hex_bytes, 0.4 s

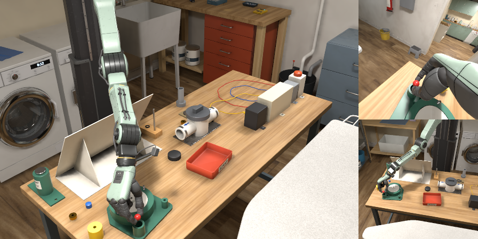R -150 881 833, 30 94 -16, -48 0 -88, 8, tips 20 36 148, 21 72 150, 8 54 76, -13 52 68. Base. Camera 1819, -1 53 85, 100 1 0

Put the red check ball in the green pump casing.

7DB80B857800800800FFF8027C98197FF83D813800800800800800800800800800
